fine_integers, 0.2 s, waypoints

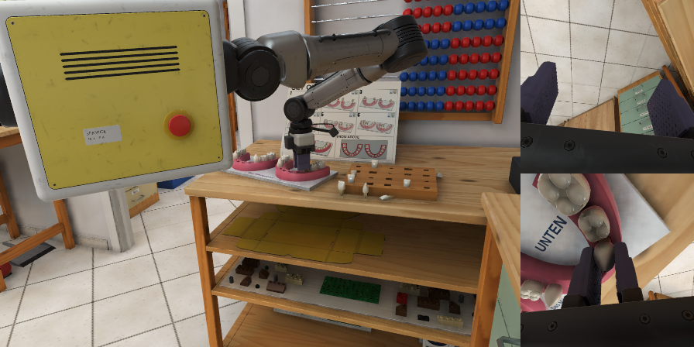R 309 -476 843, 0 -1 -100, -99 13 0, 17. L 449 15 1140, 0 0 -100, 0 -100 0, 94. Base. Camera -673 17 1196, 89 -32 -32, -36 -93 -6
30917,-47614,84344,20658,-23591,51,1746,44857,1537,114030,31414,7,-8,9400,0,0,0

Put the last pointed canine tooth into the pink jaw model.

30905,-47598,83555,20662,-23599,39,960,44857,1534,114033,31414,6,-7,9400,0,3,1
